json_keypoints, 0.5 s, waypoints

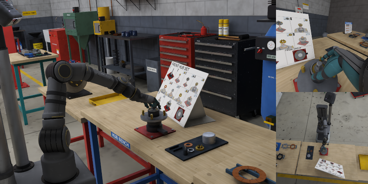R 579 129 130, 51 35 -79, 56 -83 0, 35, tips 13 7 106, 12 73 107, 5 37 56. Base. Camera -144 -1150 639, 43 86 -28, 88 -47 -7
{"arm": {"points": [517.7, 87.5, 224.8, 563.2, 151.9, 130.2, 594.3, 106.3, 130.2], "thumb": [12.6, 7.2, 106.0], "index": [12.4, 73.2, 106.8], "middle": [5.2, 36.9, 56.3]}, "base": [0.0, 0.0, 0.000]}

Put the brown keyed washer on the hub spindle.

{"arm": {"points": [517.8, 87.3, 224.7, 556.1, 162.1, 130.1, 601.5, 95.6, 130.1], "thumb": [12.8, -10.5, 103.2], "index": [12.5, 89.4, 103.5], "middle": [5.2, 36.4, 62.4]}}
